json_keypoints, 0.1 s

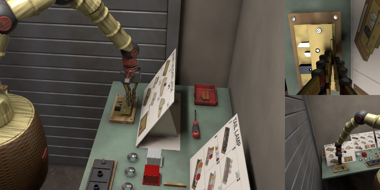R 531 347 65, 0 0 -100, 100 -6 0, 4. Base. Camera 647 -972 1078, -4 80 -59, 100 5 0
{"arm": {"points": [531.3, 347.4, 184.7, 519.6, 348.1, 64.7, 543.2, 346.8, 64.7]}, "base": [0.0, 0.0, 0.000]}

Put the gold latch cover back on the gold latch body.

{"arm": {"points": [531.4, 347.2, 182.8, 521.5, 347.9, 62.8, 541.4, 346.7, 62.8]}, "base": [0.0, -0.1, 0.000]}
